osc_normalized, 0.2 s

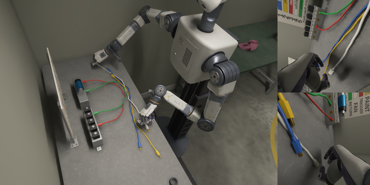R 488 -516 30, 28 -55 -79, 89 45 0, 13, tips 17 27 107, 18 67 108, 6 43 74, -10 41 66, -21 39 59. L 351 132 40, 0 55 -83, -100 -1 0, 13, tips 18 -27 107, 18 -67 108, 6 -44 74, -10 -40 66, -22 -39 59. Base. Camera 716 612 1026, -32 -56 -76, -91 40 9

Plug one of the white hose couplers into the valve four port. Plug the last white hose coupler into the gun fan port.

[0.000, 0.000, 0.000, 0.000, 0.000, 0.000, 0.72, 0.000, 0.000, 0.000, 0.000, 0.000, 0.000, 0.000, 0.000, 0.000, 0.000, 0.000, 0.000, 0.000, 0.000, 0.000, -0.003, 0.015, -0.044, 0.006, 0.001, -0.037, 0.72, 0.000, 0.000, 0.000, 0.000, 0.000, 0.000, 0.000, 0.000, 0.000, 0.000, 0.000, 0.000, 0.000, 0.000, 0.000, 0.000, 0.000, 0.000]
